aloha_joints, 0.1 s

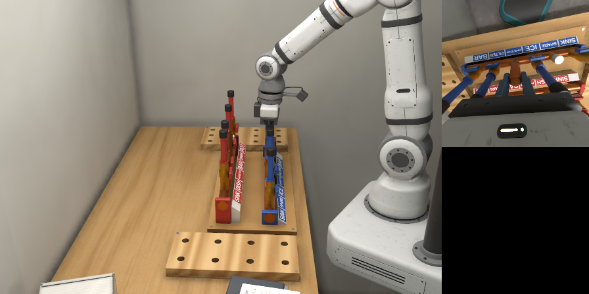R joints -8 4 128 0 47 160, 423 48 152, 0 0 -100, -46 89 0, 24. Torso joints 473. Base. Camera -246 1136 749, 55 -71 -43, -80 -61 -2
[-0.131, 0.078, 2.239, 0.003, 0.823, 2.791, 0.22, 0.473, 0.000, 0.000, 0.000]

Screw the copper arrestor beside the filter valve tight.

[-0.131, 0.080, 2.240, 0.003, 0.820, 2.802, 0.32, 0.473, 0.000, 0.000, 0.000]
